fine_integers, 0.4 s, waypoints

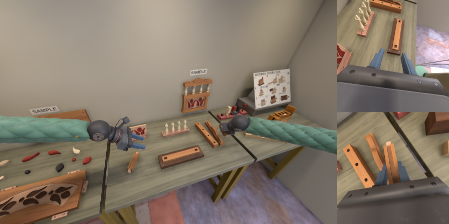R 709 -478 78, 57 -10 -81, -18 -98 0, 27. L 573 67 188, 14 -75 -64, -98 -18 0, 48. Camera 147 -14 681, 80 -10 -59, -13 -99 0
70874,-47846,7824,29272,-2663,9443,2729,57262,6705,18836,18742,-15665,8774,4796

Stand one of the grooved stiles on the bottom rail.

68686,-42239,11046,29659,-5754,5807,0,57151,10691,20823,18650,-15743,8728,4796
